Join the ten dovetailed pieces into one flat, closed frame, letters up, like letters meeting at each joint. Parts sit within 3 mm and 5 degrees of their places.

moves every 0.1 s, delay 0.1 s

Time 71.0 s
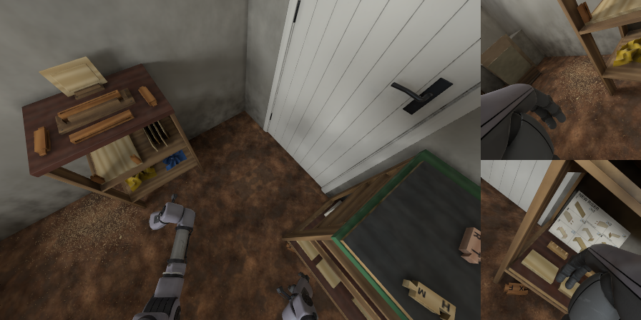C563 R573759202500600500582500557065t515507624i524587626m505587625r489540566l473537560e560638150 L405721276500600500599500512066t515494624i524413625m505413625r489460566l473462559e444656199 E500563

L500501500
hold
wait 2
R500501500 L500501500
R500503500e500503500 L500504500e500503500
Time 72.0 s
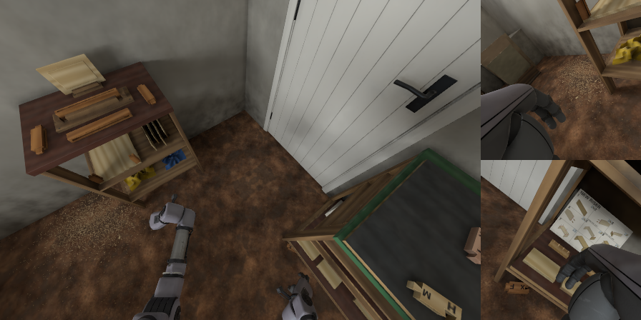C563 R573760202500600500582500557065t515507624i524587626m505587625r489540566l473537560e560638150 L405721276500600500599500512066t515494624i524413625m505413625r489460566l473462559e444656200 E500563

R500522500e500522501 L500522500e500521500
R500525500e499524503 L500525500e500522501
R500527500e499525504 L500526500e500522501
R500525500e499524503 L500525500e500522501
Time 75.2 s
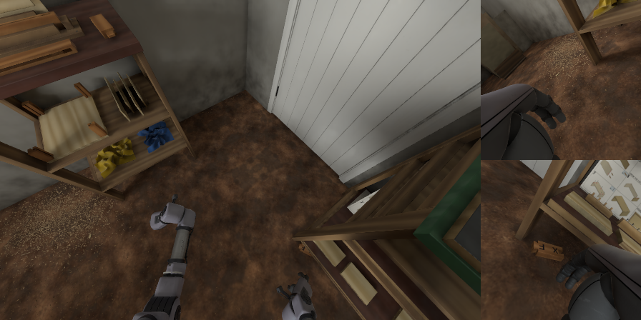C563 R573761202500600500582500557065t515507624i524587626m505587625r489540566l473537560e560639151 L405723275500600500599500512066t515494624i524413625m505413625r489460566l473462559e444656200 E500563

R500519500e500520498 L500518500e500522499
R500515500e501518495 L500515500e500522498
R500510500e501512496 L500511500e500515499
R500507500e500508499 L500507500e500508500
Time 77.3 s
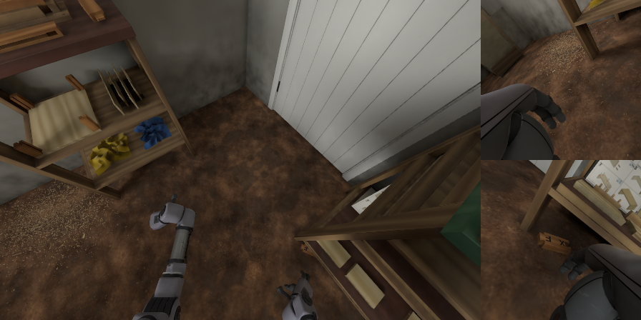C563 R573760202500600500582500557096t532489623i526605622m505607625r489540566l473537560e560638150 L405721276500600500599500512066t515494624i524413625m505413625r489460566l473462559e444656200 E500563

Rt506499499i501505498m500506499
R500501501t506499499i501505498m500506499
R501505506501500498500t506499499i501505498m500506498
R503510513503500496500t506500499i501505498m500506498
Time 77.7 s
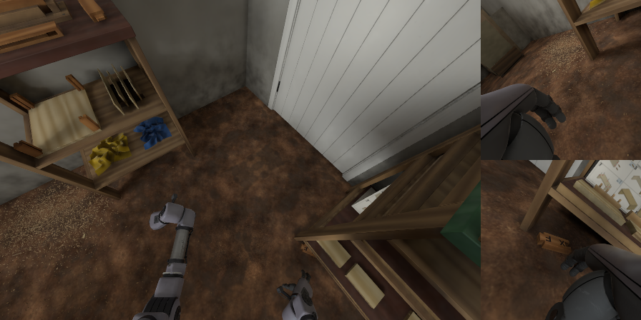C563 R573760202500600500582500557096t539486621i527611620m505615623r489540566l473537560e560639151 L405721276500600500599500512066t515494624i524413625m505413625r489460566l473462559e444656200 E500563

R504514519504500495500t506500499m500506498
R504515521504500494500t506500499i500502499m500505498
R505515521504500494500t506500499i500502500m500504499
R505515521504500494500t506500498m500503499
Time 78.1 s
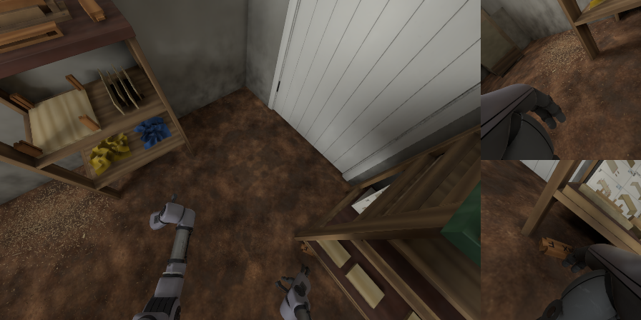C563 R575766209507600505582491557096t547486620i527616618m505622621r489540566l473537560e556645161 L405721276500600500599500512066t515494624i524413625m505413625r489460566l473462559e444656200 E500563

R504513517503500495500t506500498i500502499
R502509512502500496500t506501498i500504498m500502499
R501504506t506500499m500502500
R500501502501500499500t506500498i500502499
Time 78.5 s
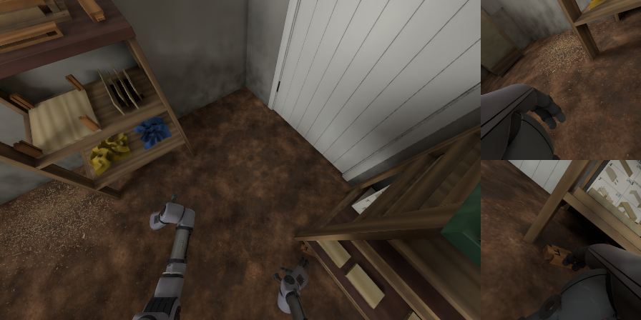C563 R577770216513599510581483557096t554486617i528620617m505625620r489540566l473537560e554650170 L405721276500600500599500512066t515494624i524413625m505413625r489460566l473462559e444656199 E500563

R501500499t506500498i500501499m500501500
Rt505500498m500502500
Rt505501498i500501500m500502499
R500500501t505501498i500499501m500502499
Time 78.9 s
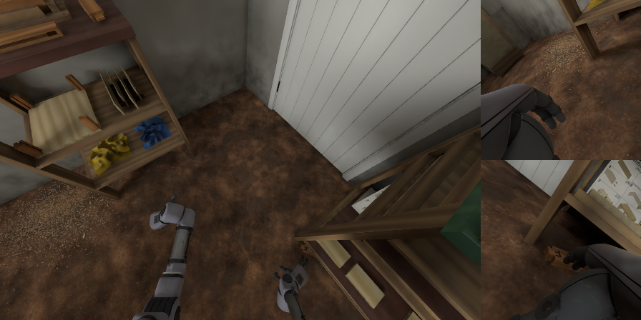C563 R577770216514598510581483557096t561487615i528621616m505628620r489540566l473537560e554650170 L405721276500600500599500512066t515494624i524413625m505413625r489460566l473462559e444656200 E500563

R503501505t505501497i500500501m500502499
R506502509500500499500t505500498i500502500
R507503512t505501498i500503498
R507502513501500499500t505502498m500501500
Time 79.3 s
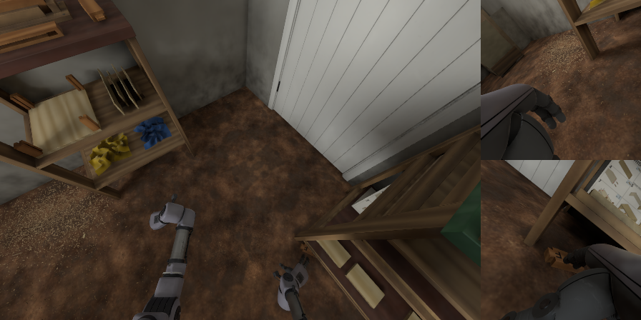C563 R579771218515598510580482557096t568488612i528623616m505630619r489540566l473537560e555651173 L405721276500600500599500512066t515494624i524413625m505413625r489460566l473462559e444656200 E500563

R507502513501500499500t505501498
R508502512t505500497i500502499m500501500
R508503513501500499500t505500497m500501500
R508503512501500498500t505501497
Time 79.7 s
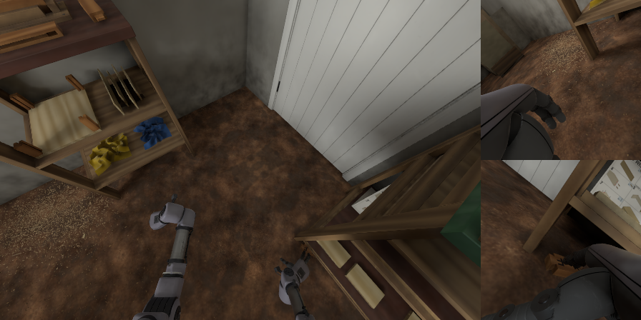C563 R582772224516598511580480556096t574489608i528622617m505631619r489540566l473537560e556652177 L405721276500600500599500512066t515494624i524413625m505413625r489460566l473462559e444656200 E500563

R508502513t505501497i500502499 L500500500
R507502513t505501497i500502499
R506502512501500499500t505501497
R505502508t505501497i500502499
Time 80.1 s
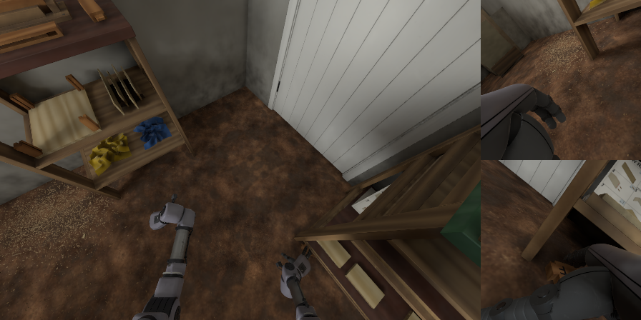C563 R585773229518598512580478556096t581490604i528624615m505632619r489540566l473537560e557654183 L405721276500600500599500512066t515494624i524413625m505413625r489460566l473462559e444656200 E500563

R503501505t505501497i500502499
Rt505501497i500502499
Rt505502497i500502499
Rt504502497i500502499
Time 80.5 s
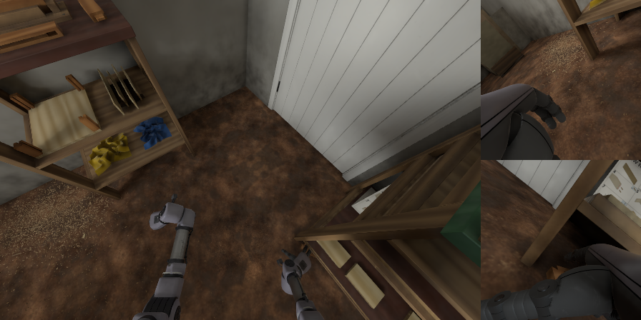C563 R586773231518597513580477556096t587492600i528626614m505632619r489540566l473537560e558654184 L405721276500600500599500512066t515494624i524413625m505413625r489460566l473462559e444656200 E500563

R501501500t504501497
R504502503t504501496
R508503507t504501496i500502499
R511504509t504501496
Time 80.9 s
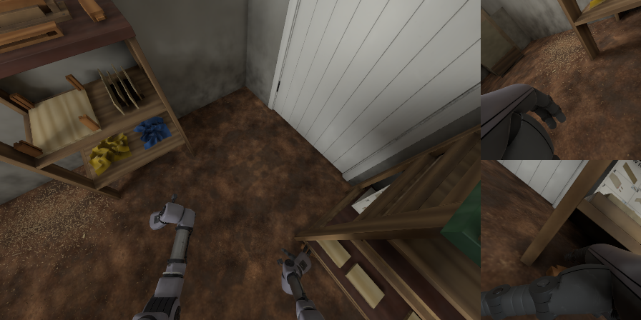C563 R587774231518597513580478556096t592494596i528626613m505632619r489540566l473537560e558655186 L405721275500600500599500512066t515494624i524413625m505413625r489460566l473462559e444656200 E500563

R513504508499500501500t504502497
R513505506t504503497i500499501
R513507502498500502500t504502496
R511508499497500503500t504501496
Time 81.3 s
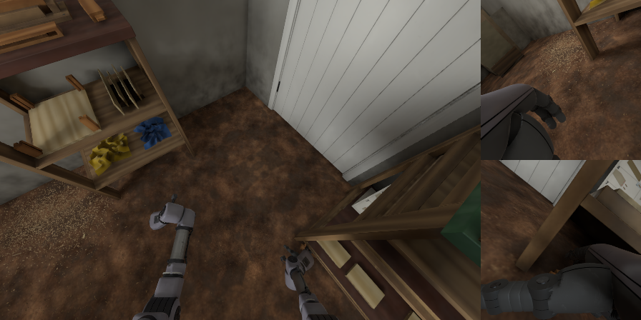C563 R592776234517598512580479556096t597496591i528628612m505632619r489540566l473537560e561655192 L405721276500600500599500512066t515494624i524413625m505413625r489460566l473462559e444656199 E500563

R512507497497500504500t504501496i500501500
R510506497497500504500t504501496
R509505496498500503500t504502496
R505504497499500502500t504502496i500502499
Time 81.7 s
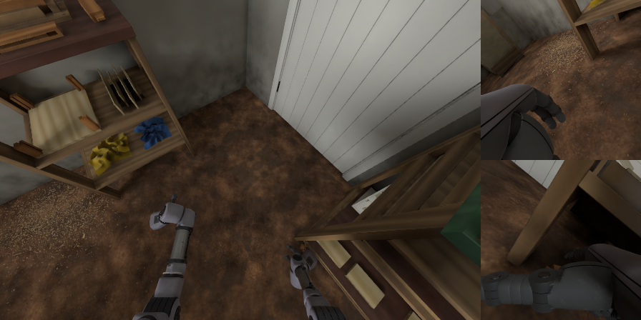C563 R596778233512599508581485557096t602498586i528627613m505632619r489540566l473537560e565655195 L405721276500600500599500512066t515494624i524413625m505413625r489460566l473462559e444656200 E500563

Rt503502496
R495500498499500501500t503502496
R490499494t503501495i500498501
R487499490t503501496
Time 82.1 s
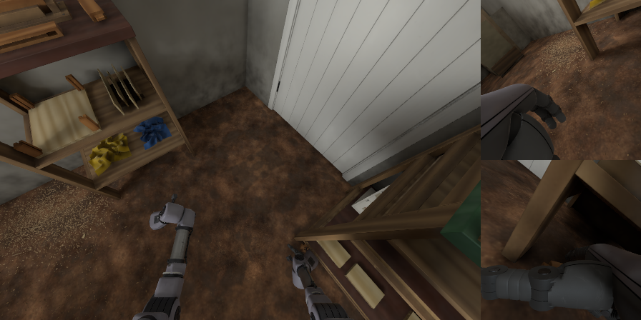C563 R596779232510599507581487557096t606500581i528628612m505632619r489540566l473537560e565655193 L405721276500600500599500512066t515494624i524413625m505413625r489460566l473462559e444656199 E500563

R484500487499500501500t503502496
R483500488t503503496i500499501
R484499489t503502496i500499501
R484499489500500501500t503502496i500500501
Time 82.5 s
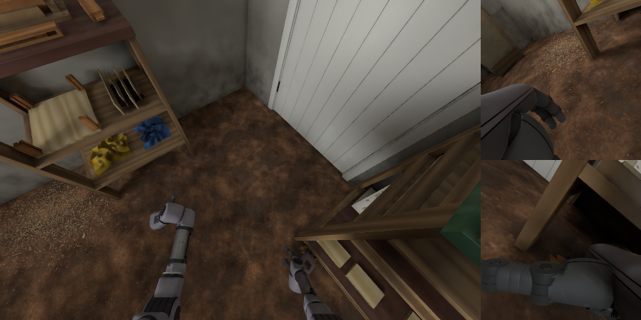C563 R590779227509599506581489557096t610503575i528626613m505632618r489540566l473537560e562655188 L405721275500600500599500512066t515494624i524413625m505413625r489460566l473462559e444656200 E500563

R483499488499500502500t503502495
R484499488t503502495i500500499
R484499488t503502495i500502499
R483500488499500501500t502502495
